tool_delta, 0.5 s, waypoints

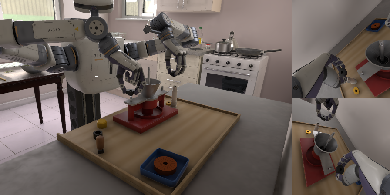R -47 219 682, 1 100 -1, 100 -1 -1, 23, tips 15 28 124, 24 65 126, 7 68 125, -10 41 57, -21 40 52. L 125 193 876, 0 100 0, -70 1 71, 23, tips 15 -27 124, 25 -64 126, 5 -66 125, -10 -42 57, -22 -41 51. Base. Camera 1210, 1 34 94, 100 -3 0

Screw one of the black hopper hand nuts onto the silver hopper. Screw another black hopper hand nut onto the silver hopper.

R524501509500501493485t502520494i499489497m499492497r500502499l500500500 L552515531500500476485t502478493i498512497m500510496r500500500l500500500 B500501500
